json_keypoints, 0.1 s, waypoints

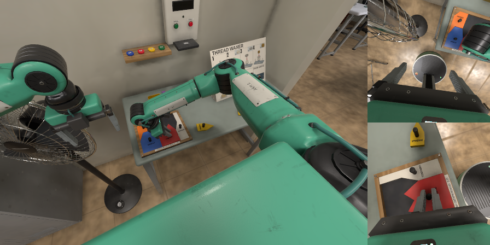R 532 -145 38, -8 -50 -86, -98 19 -2, 15. L 454 97 296, 0 0 -100, 0 -100 0, 110. Camera 124 -33 658, 55 -27 -79, -44 -90 0
{"right": {"points": [541.7, -84.7, 141.4, 549.5, -147.8, 38.1, 515.4, -141.4, 37.4]}, "left": {"points": [454.1, 96.5, 416.2, 453.9, 31.7, 296.1, 453.7, 161.7, 296.3]}}

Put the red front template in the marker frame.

{"right": {"points": [539.7, -91.1, 137.7, 540.9, -147.0, 31.1, 521.2, -143.3, 30.8]}, "left": {"points": [453.6, 95.9, 416.4, 453.6, 31.1, 296.3, 453.4, 161.1, 296.5]}}
